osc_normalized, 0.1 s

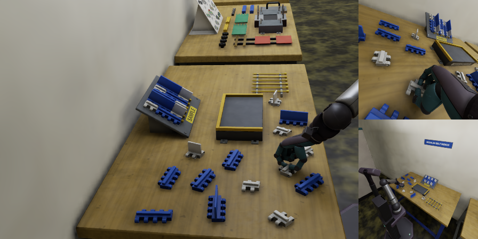R 451 345 8, 12 17 -98, 81 -59 0, 0, tips 18 37 105, 19 59 107, 6 44 70, -10 40 62, -21 40 55. Base. Camera 529 1476 766, 20 -87 -45, -98 -18 -8

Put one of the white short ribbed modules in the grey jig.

[-0.002, -0.001, 0.008, 0.000, 0.000, 0.000, 1.00, -0.004, -0.007, 0.006, -0.002, 0.006, 0.006, 0.000, 0.000, -0.010, 0.000, 0.000, -0.011, 0.000, 0.000, 0.000, 0.000, 0.000, 0.000]
